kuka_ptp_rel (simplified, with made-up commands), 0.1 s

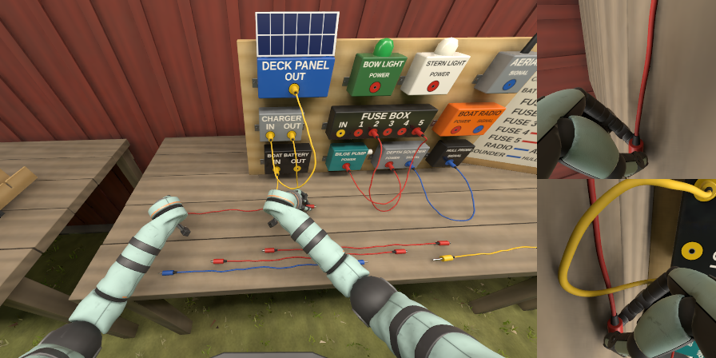R joints 45 4 -30 74 3 -111 54, 581 -142 14, 3 -71 -71, 100 3 1, 3, tips 13 27 105, 13 48 106, 6 37 60. L joints 26 27 -14 96 10 -96 34, 549 372 15, 1 71 -71, -100 1 0, 3, tips 13 -29 104, 13 -51 105, 6 -37 54. Torso joints 233. Base. Head 0 36. Camera 153 1 561, 72 0 -70, 0 -100 0

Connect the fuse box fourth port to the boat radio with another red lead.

R: PTP_REL {A1 -1.07, A2 -0.67, A3 0.26, A4 2.32, A5 -0.26, A6 -1.88, A7 -0.24}
R: GRIP(0.0)
R: SET_middle({middle_x 0.0, middle_y 0.1, middle_z -1.6})
L: PTP_REL {A1 -0.86, A2 -0.54, A3 0.54, A4 2.38, A5 0.32, A6 -1.89, A7 -0.22}
L: GRIP(0.0)
L: SET_thumb({thumb_x 0.7, thumb_y -1.0, thumb_z -0.6})
L: SET_index({index_x 0.4, index_y 1.9, index_z -0.4})
L: SET_middle({middle_x 0.1, middle_y -1.2, middle_z -1.4})
